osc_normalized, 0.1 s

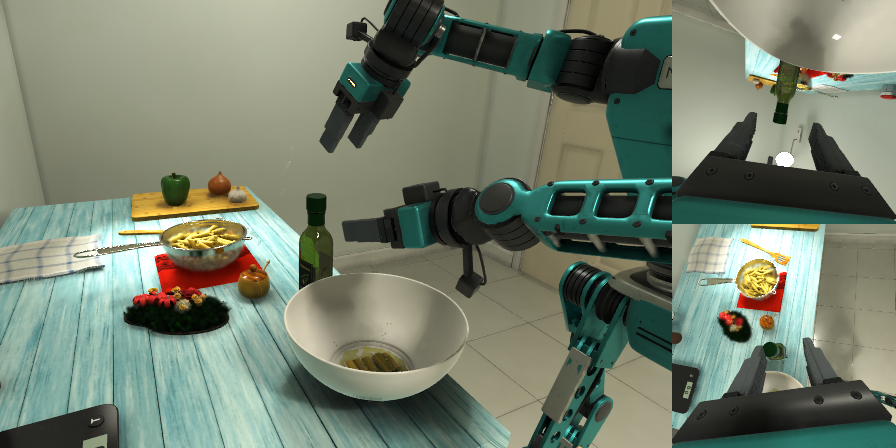R 460 -318 310, 17 -55 -82, -95 -31 1, 52. L 468 -202 208, 25 -91 -32, 96 27 -1, 73. Camera 772 294 418, -42 -84 -34, -90 44 2

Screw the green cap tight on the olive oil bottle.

done
